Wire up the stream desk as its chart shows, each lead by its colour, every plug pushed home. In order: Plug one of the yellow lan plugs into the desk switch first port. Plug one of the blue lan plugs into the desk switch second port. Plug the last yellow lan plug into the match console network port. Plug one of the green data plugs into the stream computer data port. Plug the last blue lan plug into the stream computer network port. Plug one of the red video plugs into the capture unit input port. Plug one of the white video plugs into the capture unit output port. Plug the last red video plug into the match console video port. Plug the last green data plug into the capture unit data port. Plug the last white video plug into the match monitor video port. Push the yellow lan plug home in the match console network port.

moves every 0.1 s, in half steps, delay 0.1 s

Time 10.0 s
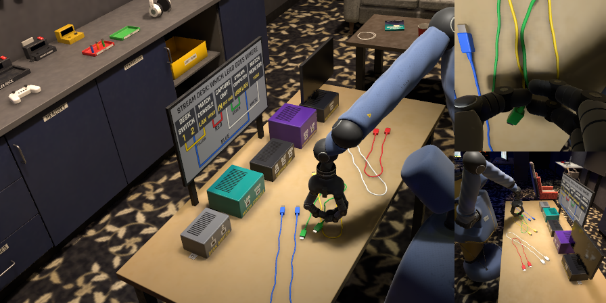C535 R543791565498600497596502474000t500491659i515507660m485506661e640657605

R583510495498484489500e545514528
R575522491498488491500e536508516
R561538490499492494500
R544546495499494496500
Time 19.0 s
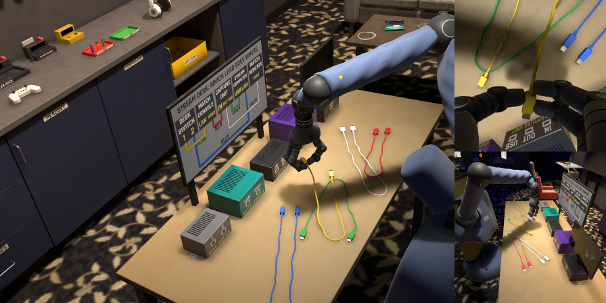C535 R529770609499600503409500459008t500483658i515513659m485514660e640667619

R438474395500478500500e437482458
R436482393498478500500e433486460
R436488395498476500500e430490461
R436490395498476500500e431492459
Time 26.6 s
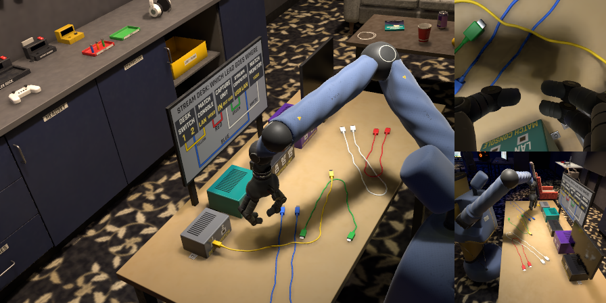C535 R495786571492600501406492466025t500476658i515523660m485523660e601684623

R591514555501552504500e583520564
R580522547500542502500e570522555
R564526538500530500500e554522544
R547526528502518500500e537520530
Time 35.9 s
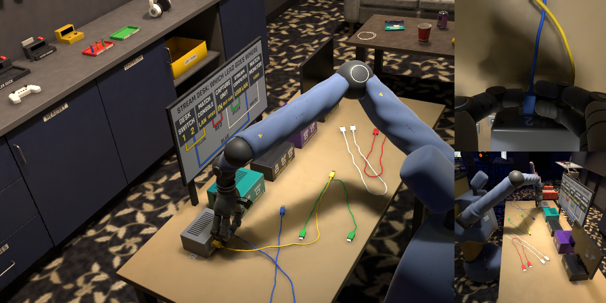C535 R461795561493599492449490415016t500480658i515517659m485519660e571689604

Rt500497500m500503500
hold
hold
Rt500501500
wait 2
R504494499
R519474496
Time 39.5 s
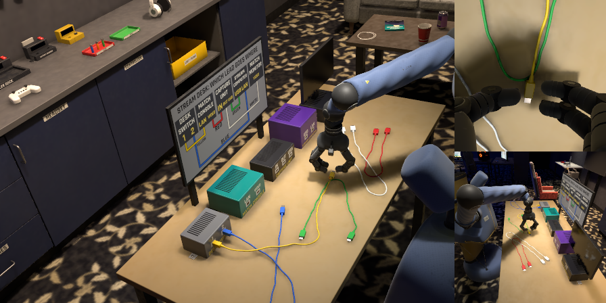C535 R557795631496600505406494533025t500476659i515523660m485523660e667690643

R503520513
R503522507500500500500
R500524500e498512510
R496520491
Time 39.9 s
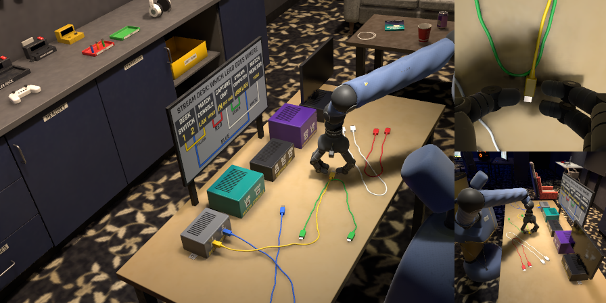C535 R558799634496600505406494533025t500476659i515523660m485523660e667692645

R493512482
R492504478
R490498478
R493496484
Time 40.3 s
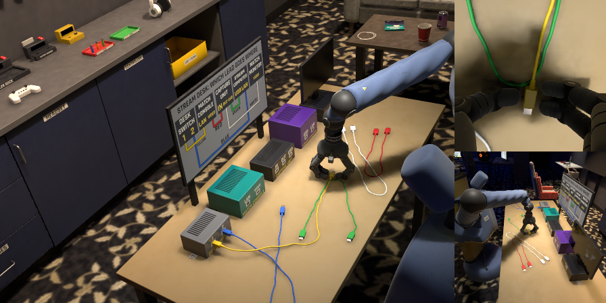C535 R556803631496600505406494533025t500476659i515523660m485523660e664692645

hold
hold
hold
Rt500505500i500495500m500495500
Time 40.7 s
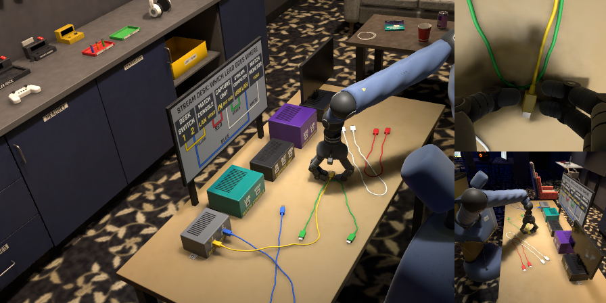C535 R556803630496600505406494533025t500476659i515523660m485523660e664692645

hold
Ri500495500m500495500
Rt500503500i500495500m500495500
Rt500503500i500495500m500495500
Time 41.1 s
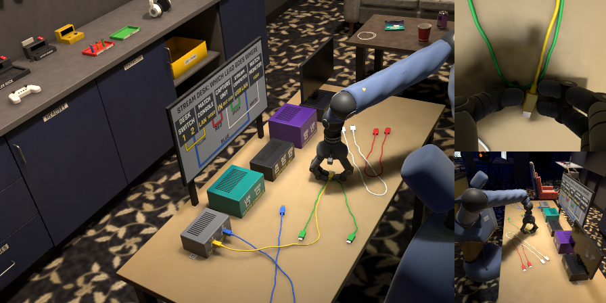C535 R556803630496600505406494533016t500480659i515518660m485518660e664692645

Rt500503500i500495500m500495500
Rt500501500i500499500m500499500
Rt500505497i500495498m500496498
Rt500512493i500490495m500491495
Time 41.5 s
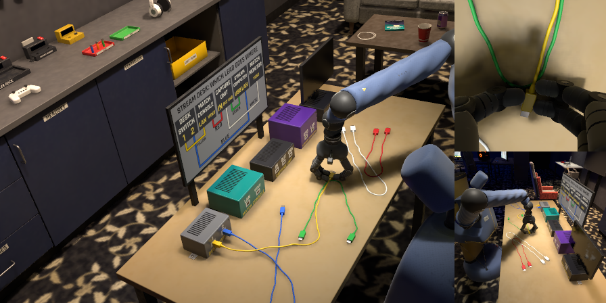C535 R556803630496600505406494533012t500481660i515516661m485515660e664692645

Rt500516490i500486492m500487493
R497482495t500515491i500487493
R490458490500498500500m500487494
R488454487500496500500e499478484
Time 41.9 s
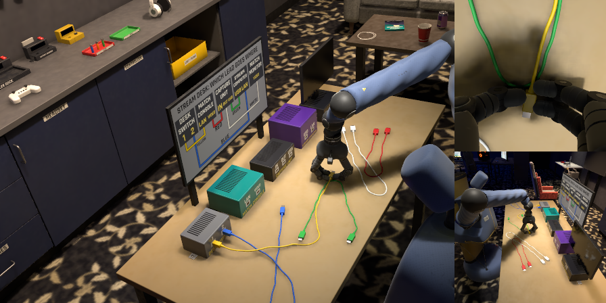C535 R556802629496600505406494533008t500483658i515513659m485515660e664692645

R494474491t500515491
Rm500486493
hold
hold
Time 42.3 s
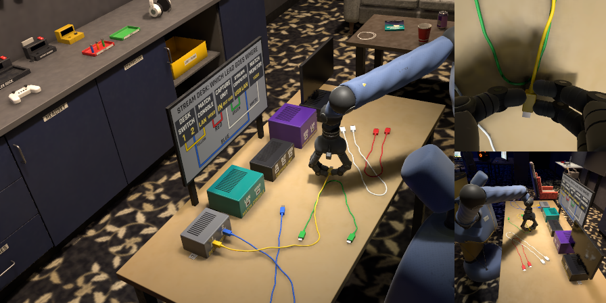C535 R554796628496600505405494531008t500483659i515513659m485514660e663688642

hold
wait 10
R496494497
R488474489500498500500
R476448477500494500500
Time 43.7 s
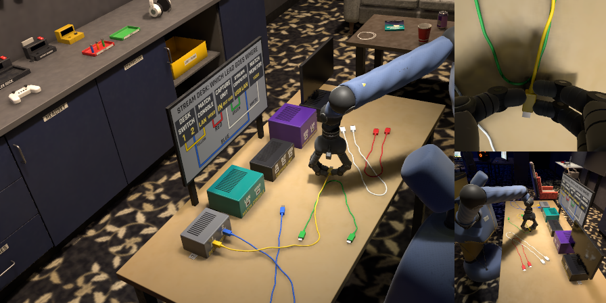C535 R554796628496600505405494531008t500483659i515512659m485514660e663688642

R463424464502482500500e474460466
R449412451500470498500e462450455
R438422432500462498500e448454455
R433442417500456498500e438460456
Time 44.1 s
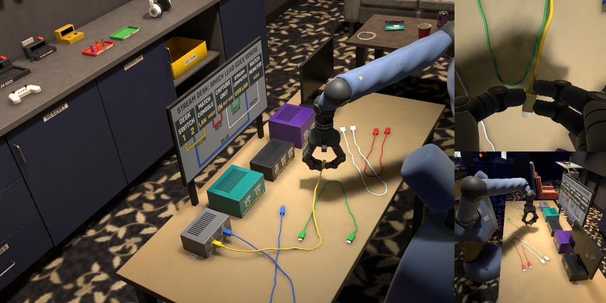C535 R544778619495600504401495514008t500483659i515512659m485514660e654677632

R432462406498452498500e431466459
R431476400498448498500e428472461
R431484398500446500500e428478463
R431488398500444500500e427482460
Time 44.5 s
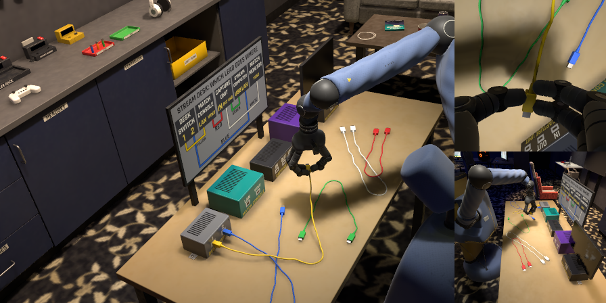C535 R529771598496600503403497476008t500483659i515512659m485514660e637669621

R429492400498444500500e423484458
R426500405498444500500e419488457
R420524432500446500500e415502468
R419550469500450500500e413518484
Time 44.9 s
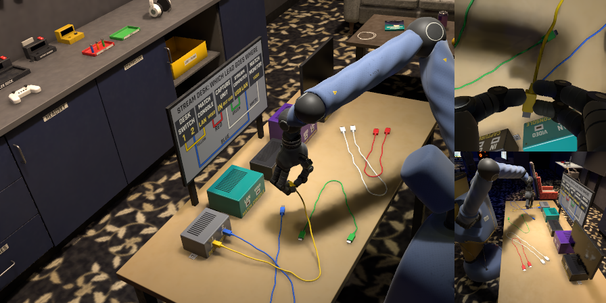C535 R515770580496600502419498442008t500483659i515512659m485514660e623666613

R425570515498456500500e427532505
R437580548498460502500e443538519
R445574558500468502500
R449558551502476502500
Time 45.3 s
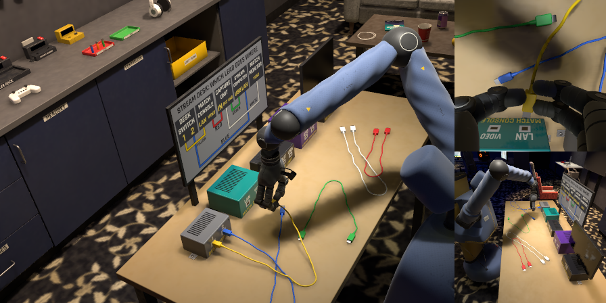C535 R498784581498600500444499417008t500483659i515512659m485514660e606671611

R456542536502486502500
R467530524
R483514513
R495502505
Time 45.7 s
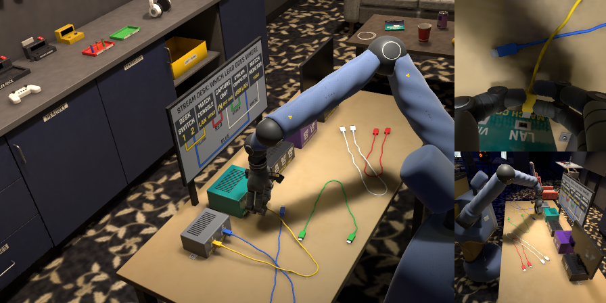C535 R489795589497600500454499411008t500483659i515512659m485514660e597677612

hold
hold
hold
hold
hold
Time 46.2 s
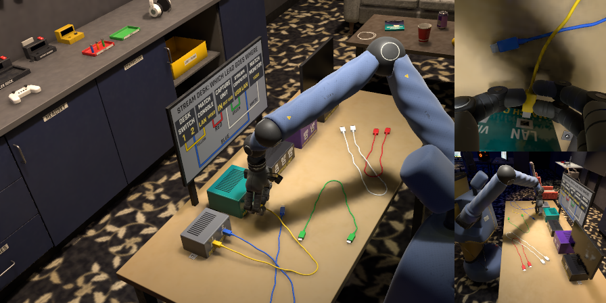C535 R488795590497600500454499411008t500483659i515512659m485514660e597677613

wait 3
R496498499
R492500500502500498500
R491500502
R489500502502500498500
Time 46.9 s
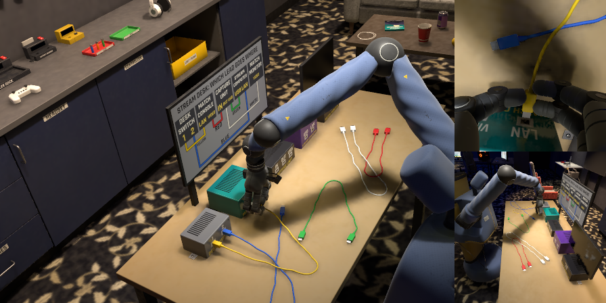C535 R487795591497600501454500411008t500483659i515512659m485514660e595677612

R491498504
R491498504
R491498504
R491498502
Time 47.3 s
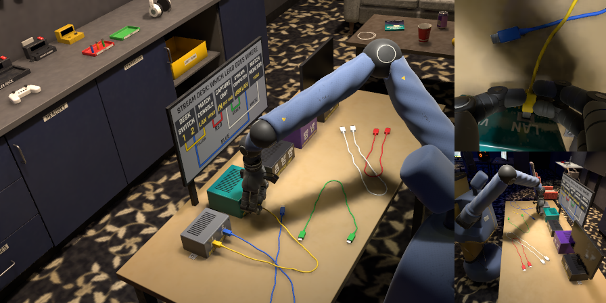C535 R485795592498600502454500411008t500483659i515512659m485514660e593678611

R491498502
R489498504e489502492
R489498506
R489498504
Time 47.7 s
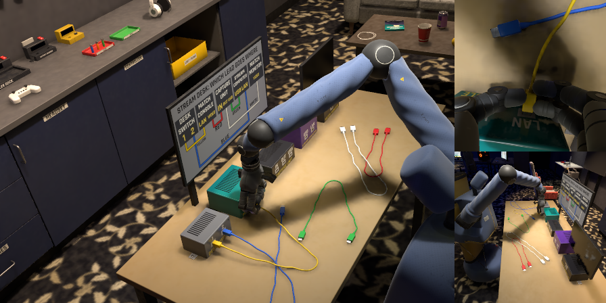C535 R483795593498600502454501411008t500483659i515512659m485514660e592678609

R487498505500500500500
R484498507
R487498505
hold
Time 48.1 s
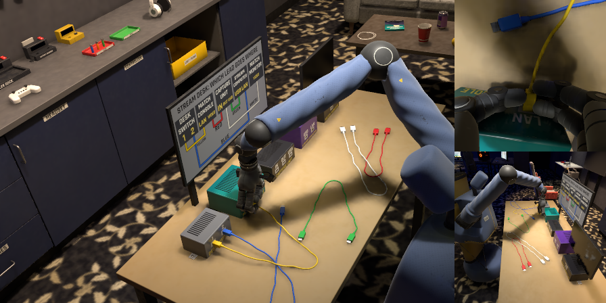C535 R482796594498600501454500411008t500483659i515512659m485514660e591678609

R496498501
R498498498
R500498498
hold
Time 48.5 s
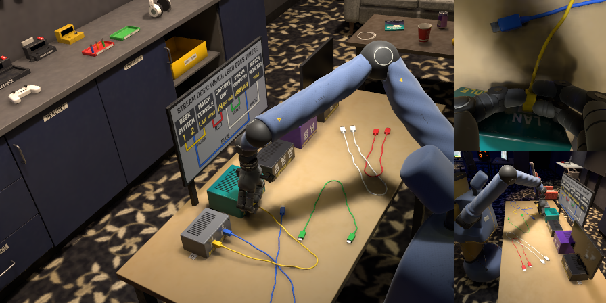C535 R482796594498600502454500411007t500483659i515512659m485514660e591678609

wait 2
Rt500509494i500495497m500493496
R498496498t500498499i500506500m500503499
Rt500490502i500512501m500510500
Rt500490500i500513501m500511500
Rt500492500i500509501
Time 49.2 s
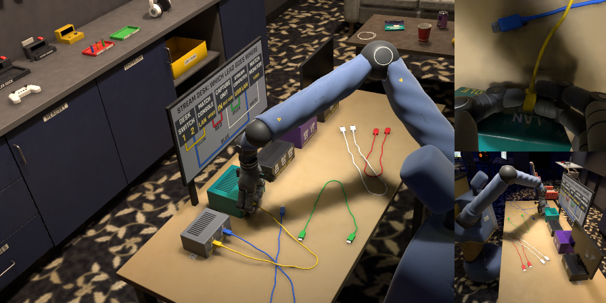C535 R482795594498600501454500411015t500480659i515517659m485518660e591678609

Rt500498499i500503500m500503500
hold
hold
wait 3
R503492495
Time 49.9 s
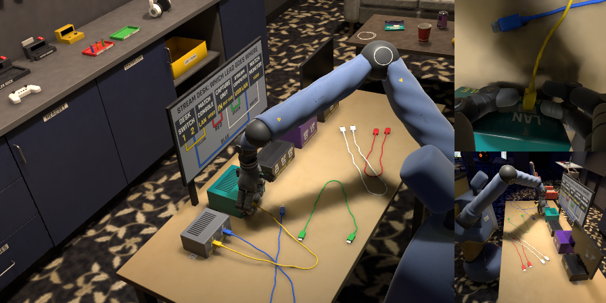C535 R482795594498600502454500411029t500473658i515525660m485526660e591678609

R517474485
R529458477500498500500
R534462472500486500500
R532474472498472500500e529474490
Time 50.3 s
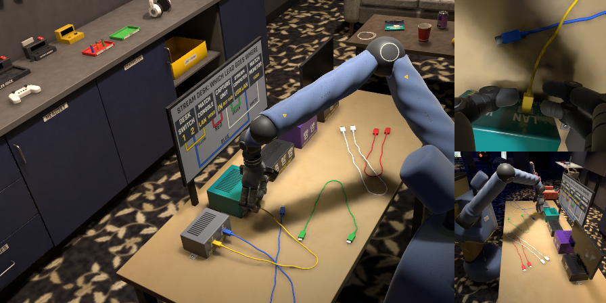C535 R487789590497600502458500409029t500473658i515525660m485526660e597674609

R537484469498456500500e531474490
R542488466498444500500e536478495
R542494464498440500500e533482497
R539496467496440499500e532484494
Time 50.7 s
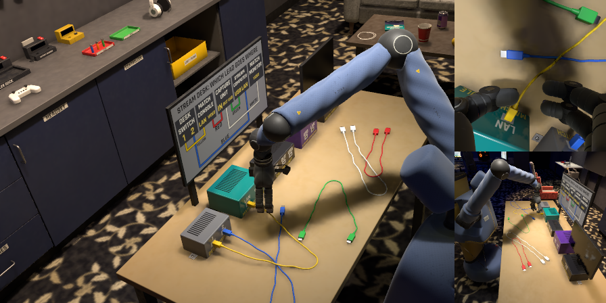C535 R495787584497600500490500401029t500473658i515525660m485526660e603669607

R537496467496440499500e528484494
R537496469496438499500e524484493
R535498468496438499500e520484490
R535502470496440499500
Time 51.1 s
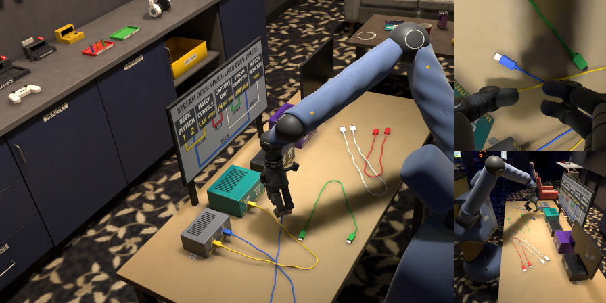C535 R504786576499600496542497409029t500473658i515525660m485526660e612664604

R535504470496440497500
R535506468498440498500
R536510466498440498500e512484480
R537514467496440497500e512486480
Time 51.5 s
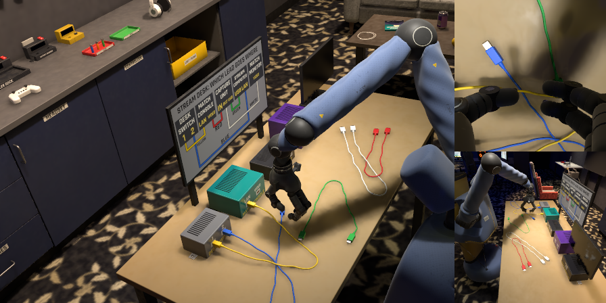C535 R511788570501600495575496434029t500473658i515525660m485526660e614661601

R539518467496444497500e510488484
R539522467498452498500
R532520472498466500500
R523516478498480500500
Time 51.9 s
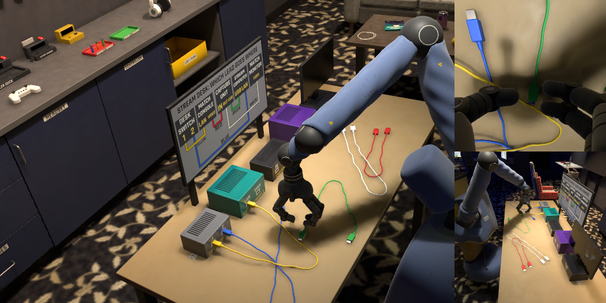C535 R521793563505600495595494471029t500473658i515525660m485526660e617658596

hold
R503500495
hold
hold
R496510499502510500500
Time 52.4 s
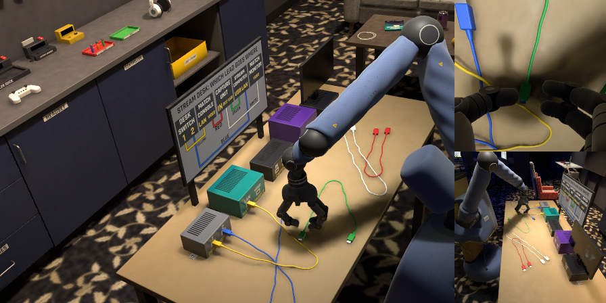C535 R522794562505600495596494474029t500473658i515525660m485526660e617658597

R494522499502520500500
R495526497500522500500
R498526498500518500500
R498524498500510500500
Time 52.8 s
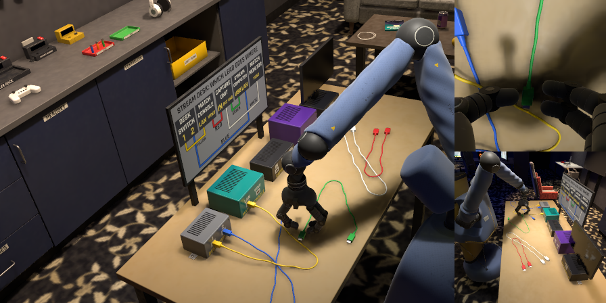C535 R521799562505600494592494461029t500473658i515525660m485526660e613661601

R499522496e487508505
R498512498
hold
R500500498
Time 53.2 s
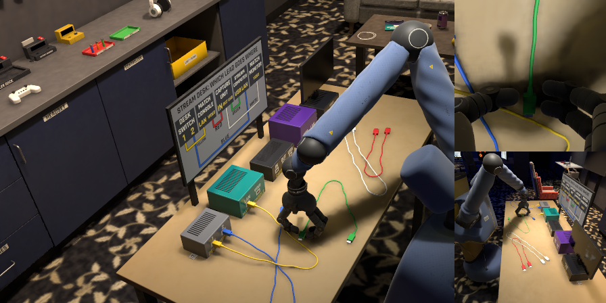C535 R521803562505600494591493459029t500474658i515525660m485526660e612662601

hold
Rt500505501i500496500m500496500
Rt500506501i500495500m500495500
Rm500495500
Rt500503500i500495500m500495500
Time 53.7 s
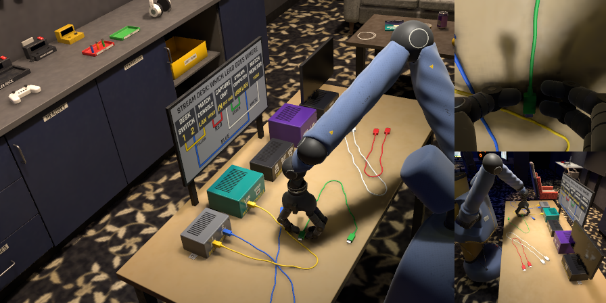C535 R521803562504600494591494459021t500479658i515521660m485522660e612662601

Rt500502500i500495500m500495500
Rt500502500i500495500m500495500
Rt500498500i500495500m500501500
Ri500495500m500501500
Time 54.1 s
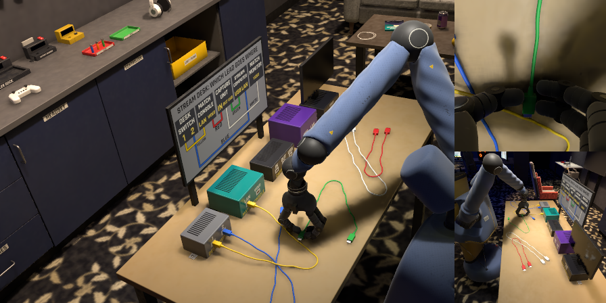C535 R521803562504600494591494459014t500480658i515517660m485518660e612662601

Ri500495500
Ri500495500
Ri500495500
Rt500501501i500500499m500499500
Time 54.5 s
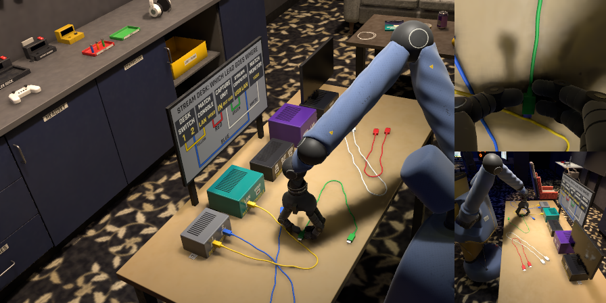C535 R521803562504600494591494459013t500479658i515510660m485519660e612662601

Rt500507498i500496498m500494498
Rt500513494i500492495m500490495
R500494500t500516491i500488493m500487493
R503472507502502500500t500515492
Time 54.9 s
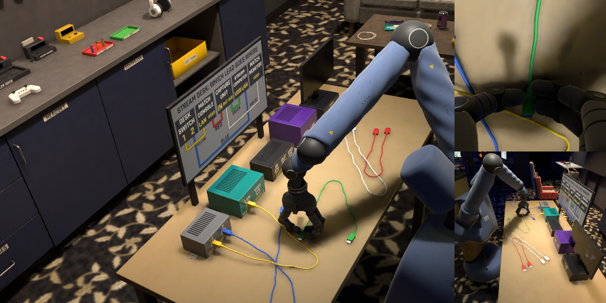C535 R521803562505600494591493459009t500482658i515510659m485517660e612662601

R507446518502506500500m500487494
R516430542500516500500i500488494
R525428568500526500500t500515492e576486516
R534452593500534500500e574494526
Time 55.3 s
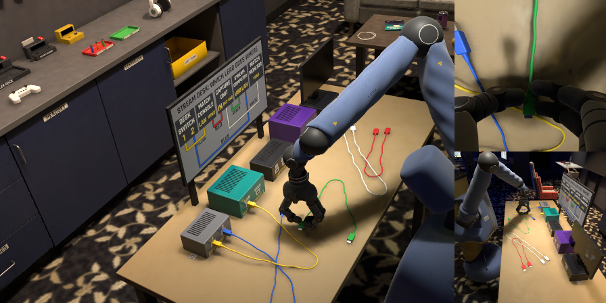C535 R524791569503600494587494451008t500482658i515509660m485517660e626659602

R538478604500538498500e564520556
R537494610500542498500e556538575
R538500612502546498500
R540498612502550498500e555542569
